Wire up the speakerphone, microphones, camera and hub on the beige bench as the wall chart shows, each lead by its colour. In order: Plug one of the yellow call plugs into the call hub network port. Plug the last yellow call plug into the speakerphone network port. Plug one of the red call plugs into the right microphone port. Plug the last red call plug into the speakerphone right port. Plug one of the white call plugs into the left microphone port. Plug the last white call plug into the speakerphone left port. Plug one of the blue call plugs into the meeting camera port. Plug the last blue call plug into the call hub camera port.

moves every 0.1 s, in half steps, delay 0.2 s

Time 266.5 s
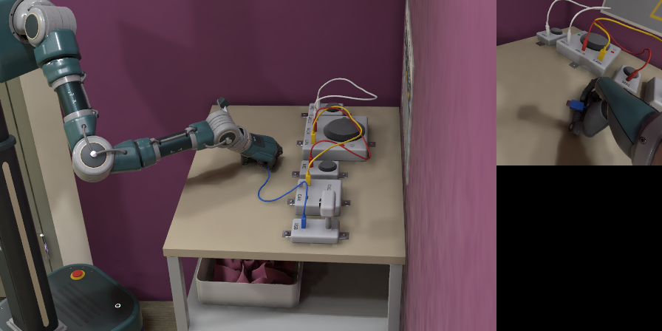C533 R496796715492591541598500520017t518525605i517570607m506544570r490541562l478540555e400754659

R492510501t499504500i500495499m500500497r500500497l500501498
R492510501499500503500t499505500i501494499l501500497
Rt499505500m500500497r500500497l501501497
Rt499505500i500497500m500500497r500500497l501501498
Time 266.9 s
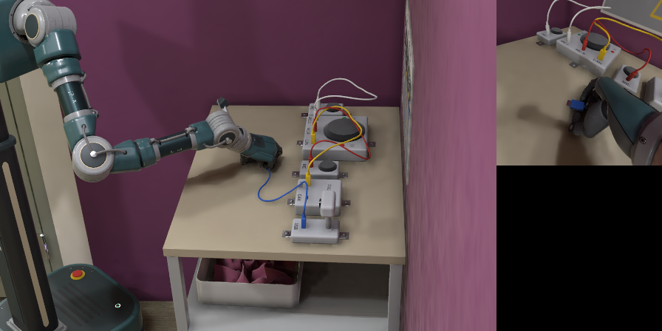C533 R496797715492591540598500520016t518525605i517568606m506544573r490541564l479539558e399754659

Ri500497500m500500497l500500498
Rt499504500i500497500m500500497r500500497l500500498
Rt500503500i501497500m500500497l500500498
Rt500504500i501496500m500500497r500501497l500501498
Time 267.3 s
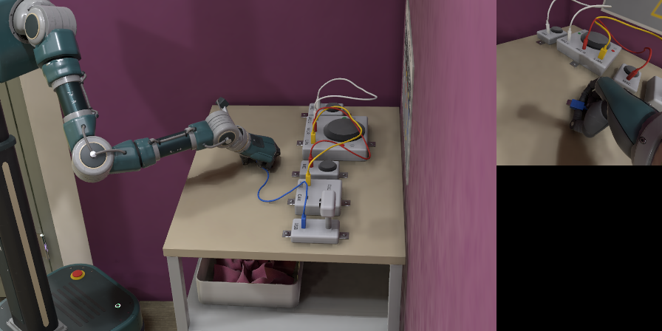C533 R495797715491591540598501520007t518531604i518562605m507544568r490541560l479540554e399754659

Rt500505499i501495499m500500497
R496506501t500508498i501492498m500501498l500501499
R497504503t500509497i501491497r499501499l500501499
Rt500509497m500501499
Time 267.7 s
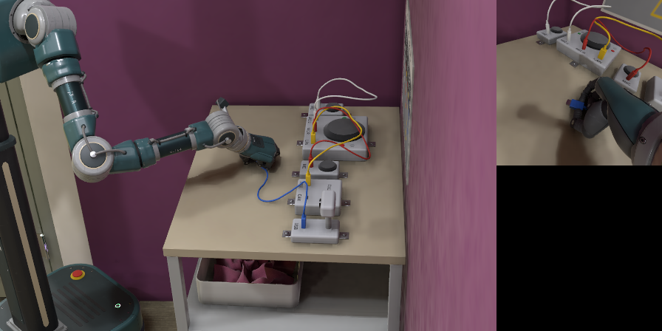C533 R495797715491591540598500520006t519532605i519562606m507544564r491541557l479541552e399754659

Rt500510496i501490496r499501499
hold
hold
R497488497497496497500t500513494i502488494
R501472491491492493500t502519490i504482490
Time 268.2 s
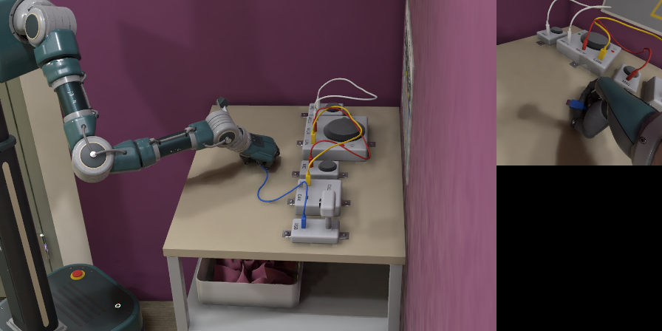C533 R496796715491591540598500520006t518532606i518561607m507545563r490542556l478542551e399754659

R508458480483486482500r500501500
R512454468476480474500t501515492i503485492m500500499r500501499l500501499
R515456457472476469500t500510495i502490495
R519458451470474468500
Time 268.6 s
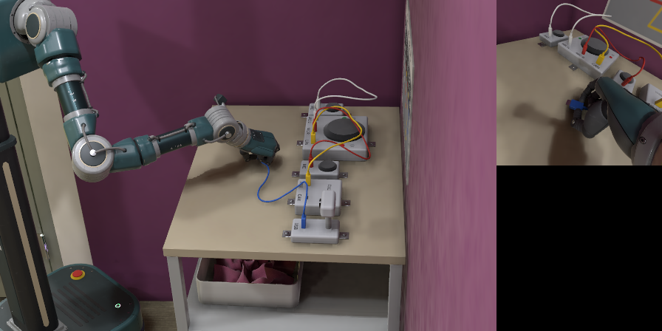C533 R497791712497595532596494527006t519533606i518561608m507545563r490543556l478542551e400750654

R522464448470472468500
R524468447469472466500
R523472445469472466500t501511495i502489495m500500501
R521474444469472466500
